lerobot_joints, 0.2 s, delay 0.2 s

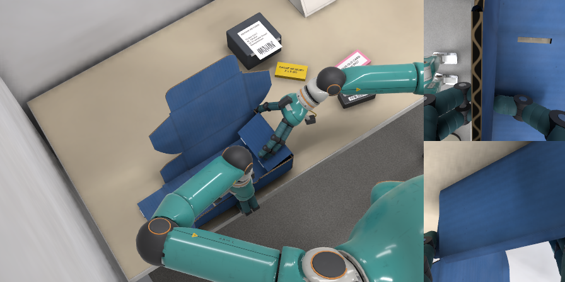R joints 67 37 -54 93 -101 44 80, 522 81 872, 19 78 -59, -92 35 17, 126, tips 0 -76 145, 12 71 148, -12 74 147. L joints 89 67 -91 116 -101 67 72, 414 212 800, 1 0 -100, 100 3 1, 0, tips 0 6 127, 12 -9 128, -12 -9 128. Torso joints 451. Base. Camera -159 493 2315, 44 -18 -88, -52 -85 -9
{"right_j1.pos": 67.3, "right_j2.pos": 36.8, "right_j3.pos": -53.6, "right_j4.pos": 93.0, "right_j5.pos": -100.7, "right_j6.pos": 43.5, "right_j7.pos": 80.1, "right_grip.pos": 100, "right_thumb_x.pos": 0.0, "right_thumb_y.pos": -75.8, "right_thumb_z.pos": 145.3, "right_index_x.pos": 11.5, "right_index_y.pos": 71.3, "right_index_z.pos": 147.9, "right_middle_x.pos": -11.5, "right_middle_y.pos": 74.2, "right_middle_z.pos": 146.7, "left_j1.pos": 88.9, "left_j2.pos": 67.4, "left_j3.pos": -91.0, "left_j4.pos": 116.1, "left_j5.pos": -100.6, "left_j6.pos": 66.9, "left_j7.pos": 72.0, "left_grip.pos": 0, "left_thumb_x.pos": 0.0, "left_thumb_y.pos": 6.4, "left_thumb_z.pos": 126.7, "left_index_x.pos": 11.5, "left_index_y.pos": -9.2, "left_index_z.pos": 128.4, "left_middle_x.pos": -11.5, "left_middle_y.pos": -9.3, "left_middle_z.pos": 127.8, "t1.pos": 450.9, "forward.pos": 0.0, "left.pos": 0.0, "turn_left.pos": 0.0}

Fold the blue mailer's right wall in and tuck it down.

{"right_j1.pos": 67.1, "right_j2.pos": 37.4, "right_j3.pos": -54.0, "right_j4.pos": 95.2, "right_j5.pos": -103.2, "right_j6.pos": 43.4, "right_j7.pos": 82.5, "right_grip.pos": 100, "right_thumb_x.pos": 0.0, "right_thumb_y.pos": -74.2, "right_thumb_z.pos": 146.1, "right_index_x.pos": 11.5, "right_index_y.pos": 75.9, "right_index_z.pos": 145.6, "right_middle_x.pos": -11.5, "right_middle_y.pos": 73.9, "right_middle_z.pos": 147.3, "left_j1.pos": 88.3, "left_j2.pos": 66.8, "left_j3.pos": -91.3, "left_j4.pos": 115.4, "left_j5.pos": -100.8, "left_j6.pos": 66.5, "left_j7.pos": 71.7, "left_grip.pos": 0, "left_thumb_x.pos": 0.0, "left_thumb_y.pos": -7.4, "left_thumb_z.pos": 118.1, "left_index_x.pos": 11.5, "left_index_y.pos": 3.6, "left_index_z.pos": 122.7, "left_middle_x.pos": -11.5, "left_middle_y.pos": 1.5, "left_middle_z.pos": 122.5, "t1.pos": 450.2, "forward.pos": 0.0, "left.pos": 0.0, "turn_left.pos": 0.0}
